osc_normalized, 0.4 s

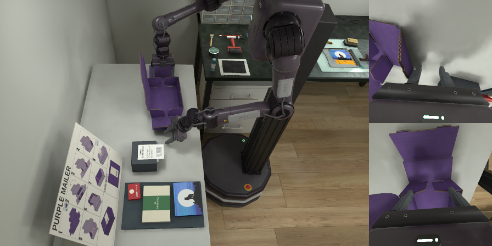R 510 -132 84, -3 15 -99, -99 -17 0, 92. L 454 240 30, 55 -5 -84, -17 97 -17, 45. Base. Camera 394 1023 1157, -1 -61 -79, -100 -5 5

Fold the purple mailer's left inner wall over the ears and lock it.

[0.005, -0.002, -0.008, -0.003, 0.004, 0.000, -0.43, 0.040, -0.199, 0.071, -0.301, -0.053, 0.002, 0.18, 0.000, 0.000, 0.000]
